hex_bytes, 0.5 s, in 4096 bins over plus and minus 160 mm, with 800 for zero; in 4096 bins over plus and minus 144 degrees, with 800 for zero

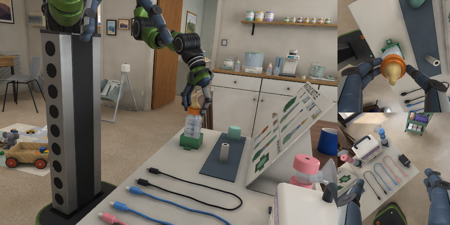R -66 -10 438, 27 87 -42, -84 0 -55, 126, tips 0 -75 146, 12 74 147, -12 74 147. L 114 226 857, 0 100 0, 66 0 -75, 48, tips 0 33 145, 12 -32 147, -12 -32 147. Camera 369, 2 28 96, 100 -7 0

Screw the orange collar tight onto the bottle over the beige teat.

8008018008008008000008008008008008008008008008008057FE7FA8017FA61183180085A8048007A98038007A9803
